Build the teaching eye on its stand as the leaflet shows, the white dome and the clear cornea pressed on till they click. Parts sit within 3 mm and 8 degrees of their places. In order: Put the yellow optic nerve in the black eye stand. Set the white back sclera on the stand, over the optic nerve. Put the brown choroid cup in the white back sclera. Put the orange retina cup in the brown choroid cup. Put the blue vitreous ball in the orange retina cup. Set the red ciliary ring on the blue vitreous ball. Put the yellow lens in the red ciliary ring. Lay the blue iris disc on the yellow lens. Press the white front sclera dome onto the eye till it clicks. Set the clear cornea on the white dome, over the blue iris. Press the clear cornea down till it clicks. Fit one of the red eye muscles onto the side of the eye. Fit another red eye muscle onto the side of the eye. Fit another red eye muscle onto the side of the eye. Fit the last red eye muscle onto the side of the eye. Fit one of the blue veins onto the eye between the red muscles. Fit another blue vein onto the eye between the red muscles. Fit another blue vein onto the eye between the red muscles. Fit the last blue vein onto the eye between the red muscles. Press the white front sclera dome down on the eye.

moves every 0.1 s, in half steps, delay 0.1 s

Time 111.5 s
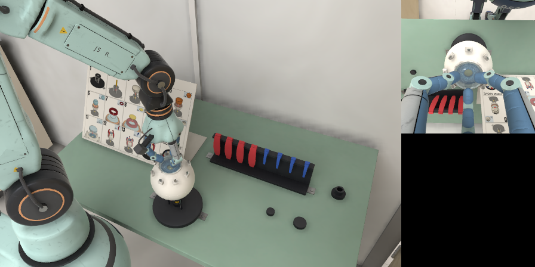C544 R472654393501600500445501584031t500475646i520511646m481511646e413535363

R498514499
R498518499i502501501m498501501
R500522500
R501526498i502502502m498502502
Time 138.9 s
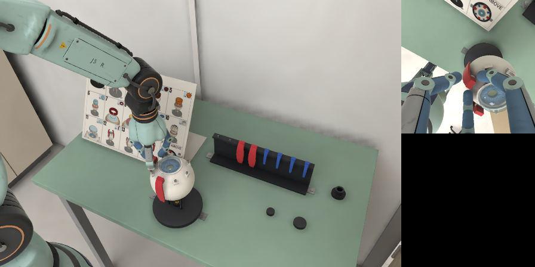C544 R460659399494600503590507456032t500479646i522513646m478513647e415539355

R500476500
R501462498500496500500t500499500
R503454499501488498500
R518460509501478498500
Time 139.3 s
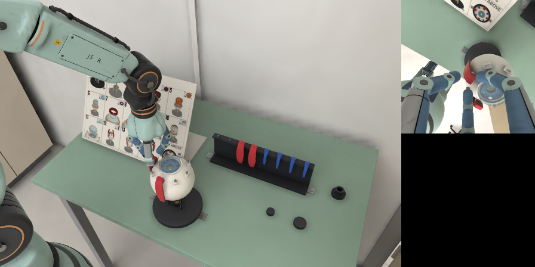C544 R460654399494600503590507457030t500477647i520512646m480511647e412538353

R543474522504470498500
R570492535505458496500
R591504543505442492500
R604518549506426490500
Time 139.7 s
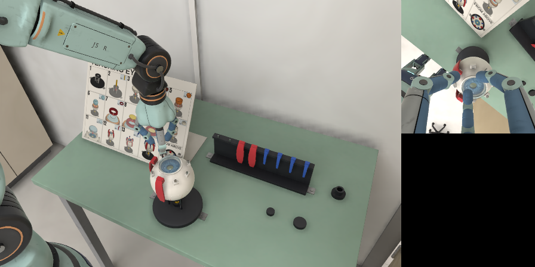C544 R469648404495600504598505479031t500476647i520512646m480511647e415539355

R604532549507418488500
R603544551507414485500
R604550549505412484500
R602552548505418484500
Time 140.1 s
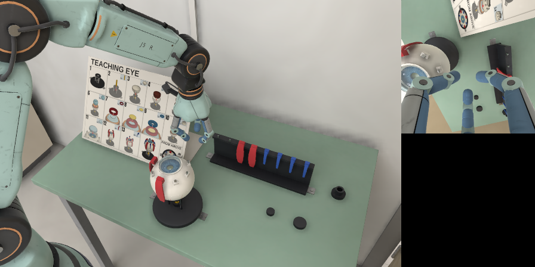C544 R491654415500600508592497539031t500476647i520512646m480511647e431547366

R603550551502426485500
R592546546501440487500
R578542537502456489500
R557534526503474492500
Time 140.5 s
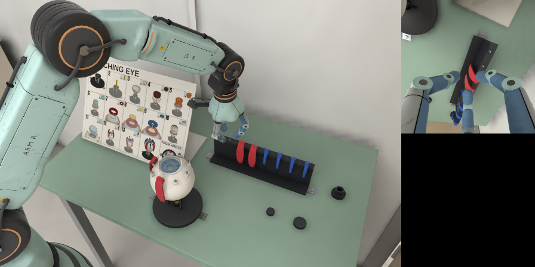C544 R513665425504599511557489581031t500476647i520512646m480511647e448562375

R530530516
R512520507501498498500
hold
R500502500
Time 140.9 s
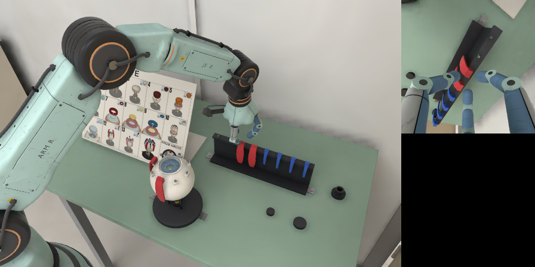C544 R521672429506599512546487588031t500476647i520512646m480511647e454570378

hold
hold
R500512500501498498500
R500526500
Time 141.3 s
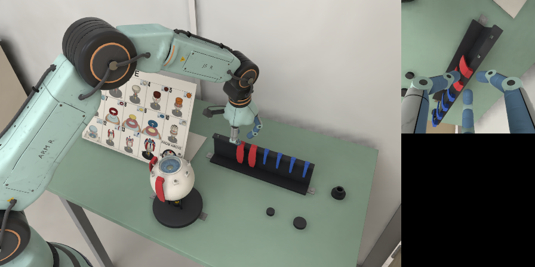C544 R521672429506599512546486588031t500476647i520512646m480511647e454570378

R498532499500498500500
R500530500
R500522500
R500516500
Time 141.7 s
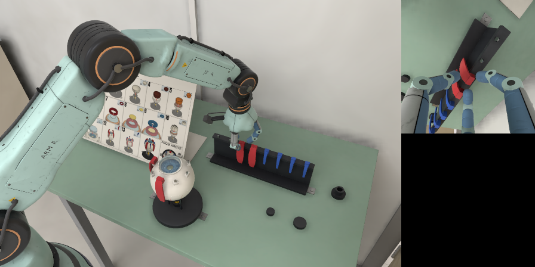C544 R521678429507599513545486588031t500476647i520512646m480511647e455572379

hold
hold
R500500500t500505500i496498500m505497500
hold
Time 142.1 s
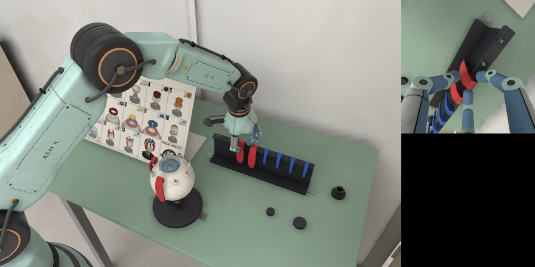C544 R521680429507599513545486588031t500476647i520512646m480511647e456573380

Rt500505500i496498500m505497500
Rt500505500i496497500m505497500
Rt500505500i496497500m501500500
Rt500505500i501500500
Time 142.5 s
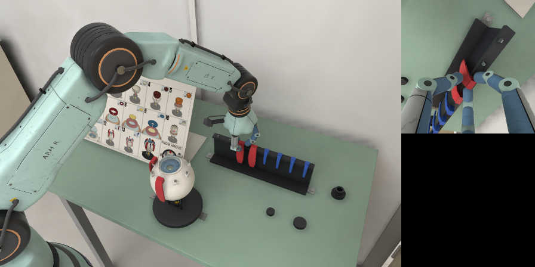C544 R521680429507599513545486588020t500483647i516510647m484509647e456573380

Rt500505500
Rt500505500i501501499m501500499
Rt500505500
hold
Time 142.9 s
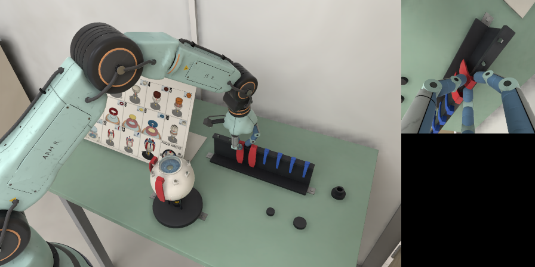C544 R521680429507599513545486588017t500489647i517510647m484509647e456573380

Rt500503498i495497498m506497497
Rt500504497i493496497m508495496
hold
Rt500505497i493497497m509496496
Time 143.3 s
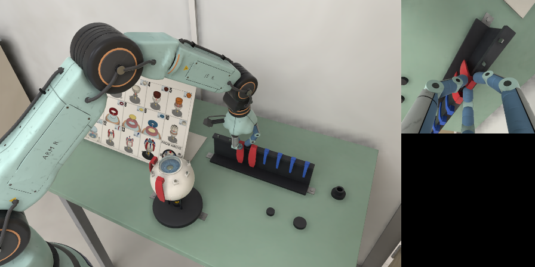C544 R521680429507599513545486588013t500491646i516508646m485508646e456573380

Ri492497497
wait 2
R499494502493500503500
R501486503486500508500
R501474503486500508500t500503499
R499464497489498507500t500503499i491497496m511496496
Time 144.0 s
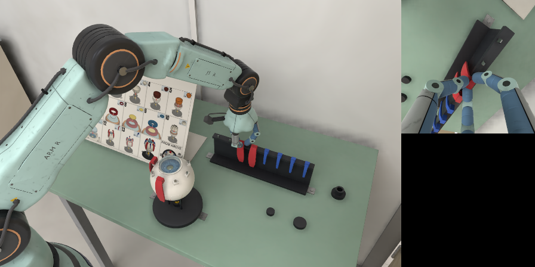C544 R521679429504600507545492589011t500493645i515508646m485507646e457575381

R489460476493492503500i492498496m510497496
R477462455497482501500
R463458434498456499500t500502499
R454456426497430498500t500503499i491498497
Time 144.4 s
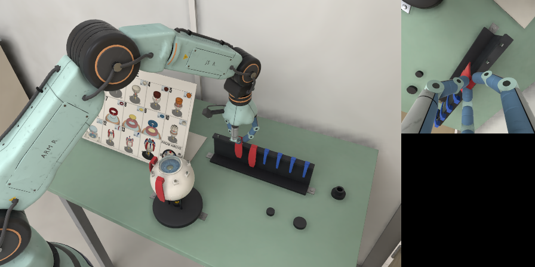C544 R519671424501600502539498592011t500493645i515508646m486507646e454570379

R452460427496418500500t500503498i490498496m511497495
R452464430496412500500t500504497i488497495m513496494
R454466431496408500500t500504498
R453468432496410500500
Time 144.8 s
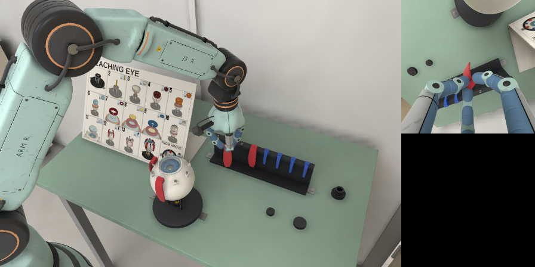C544 R509662408502600501481499598010t500494645i515508646m486507646e443555369

R451468431496412500500
R449468430494416501500i487496495m514496494
R451472436494430501500
R453478447497448501500i487497494m513497494
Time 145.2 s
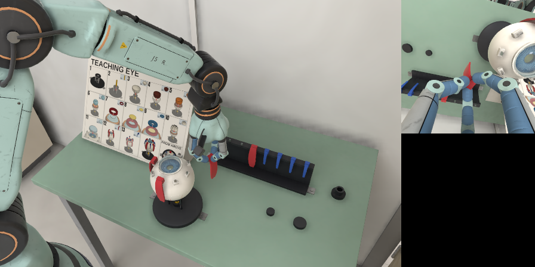C544 R498655393503600500424502565010t500494645i515508646m486507646e431545359

R455496469497472501500
R459514493497490501500t500502499i489497495m511498495
R467522507t499500500i491498496m510499496
R476520511
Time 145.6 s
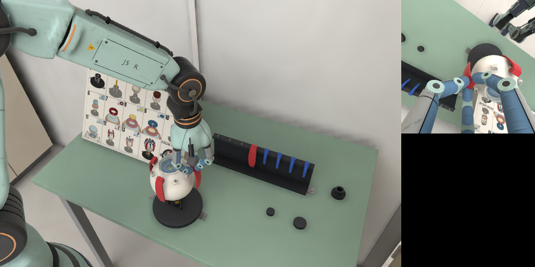C544 R488654385503600499410503544010t500494645i515508646m486507647e423541355

R487512506i490498496m512498495
hold
hold
hold
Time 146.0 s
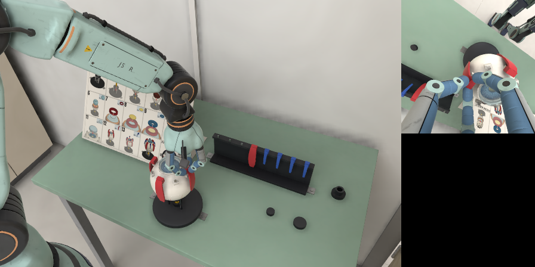C544 R485656387503600499410503544011t500493645i515508646m486507647e422541355

R499500502
R499502502500502496500
R496502502500502493500
R496502502498502492500
R497502501497500493500
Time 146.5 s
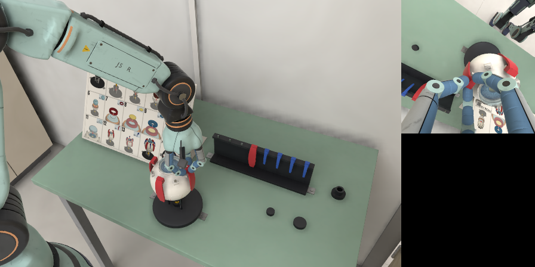C544 R484657387505600499411505545011t500493645i515508646m486507647e421540355

R499504502
R500506500
R500506500
R500506500
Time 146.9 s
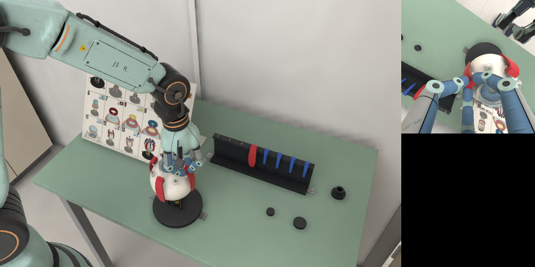C544 R484658387508600498411508545011t500493645i515508646m486507647e421540355

R500506500502500501500
R500506500
R500506500501500503500
R500506500
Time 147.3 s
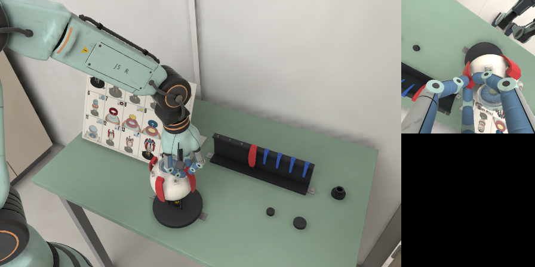C544 R484659387508600499411508545011t500493645i515508646m486507647e421541355

hold
hold
hold
Rt499500500i495499498m506499498
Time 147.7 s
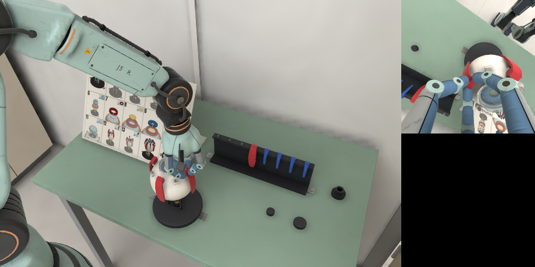C544 R484660387507600499411507545011t500493645i515508646m486507647e422541356

Ri499500500m501500500
Rt500498500i502501500m498501500
Rt500496500i503502500m497502500
Rt500486500i508505499m493505499
